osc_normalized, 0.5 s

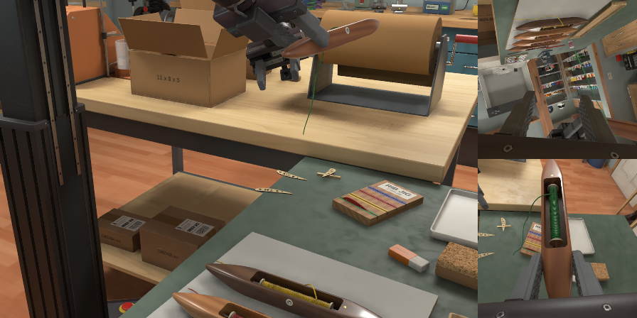R 501 -146 1132, 44 69 -57, 89 -28 35, 34. L 407 37 1033, 31 -90 -31, 92 20 34, 51. Camera 669 -804 1245, -34 86 -39, 93 37 1

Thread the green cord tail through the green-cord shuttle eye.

[-0.271, 0.027, 0.000, -0.024, -0.067, 0.299, 0.56, -0.097, -0.054, -0.074, -0.167, 0.387, 0.117, 0.08]
